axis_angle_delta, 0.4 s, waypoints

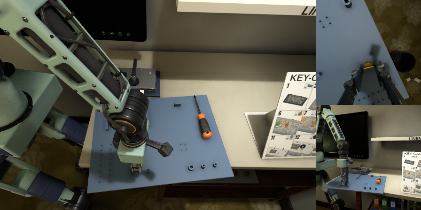R 430 -41 40, 1 1 -100, 7 -100 0, 32. Base. Camera 506 -228 613, -7 59 -81, 99 17 3

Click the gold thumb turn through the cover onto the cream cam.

position: 0.0 0.0 1.2; rotation: 0.02 -0.01 1.00 0.5; gripper: 4.4
base: 0.0 0.0 0.0
